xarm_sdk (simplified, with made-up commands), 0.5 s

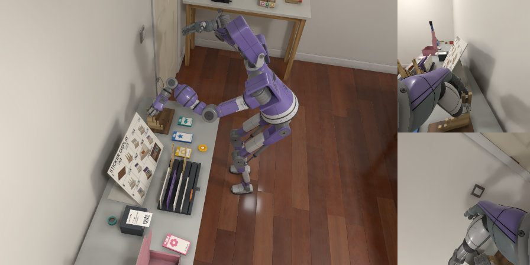R 458 -152 530, 58 81 6, 79 -54 -29, 96, tips 15 -12 123, 21 106 124, 4 106 125, -13 107 122. L 700 145 154, 57 -2 -82, -11 -99 -5, 20, tips 15 -29 124, 24 -64 125, 6 -64 125, -10 -42 61. Base. Camera 492 1613 1675, -4 -65 -76, -100 1 5
right.set_servo_cartesian([458.3, -151.6, 530.5, -78.9, -72.7, -46.2])
right.set_gripper_position(850)
right.move_thumb(14.9, -12.0, 123.1)
right.move_index(21.1, 105.6, 124.2)
right.move_middle(3.9, 106.3, 125.3)
right.move_ring(-12.5, 106.7, 121.6)
left.set_servo_cartesian([699.8, 144.7, 153.7, -176.2, -34.5, -8.5])
left.set_gripper_position(181)
left.move_thumb(14.8, -28.9, 124.3)
left.move_index(23.6, -64.1, 125.2)
left.move_middle(6.3, -64.5, 125.1)
left.move_ring(-10.1, -41.7, 60.6)
base.move(0.0, 0.0, 0.0)

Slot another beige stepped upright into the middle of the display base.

right.set_servo_cartesian([458.0, -151.6, 530.6, -78.8, -72.7, -46.3])
left.set_servo_cartesian([680.0, 146.2, 206.2, -176.2, -34.5, -8.4])
left.set_gripper_position(189)
left.move_thumb(15.2, -28.6, 124.3)
left.move_index(23.5, -65.6, 125.2)
left.move_middle(6.3, -65.0, 125.1)
left.move_ring(-10.2, -40.7, 65.6)
base.move(0.0, 0.1, 0.0)
